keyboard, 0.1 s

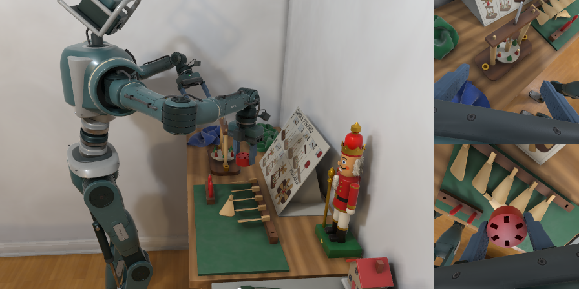R 97 562 1177, 0 100 0, 76 0 -65, 53. L -77 515 1698, 46 74 -49, -73 0 -68, 110. Base. Camera 773, 0 40 92, 100 -1 0

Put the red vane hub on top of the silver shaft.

R> a3 r9 w22 x10
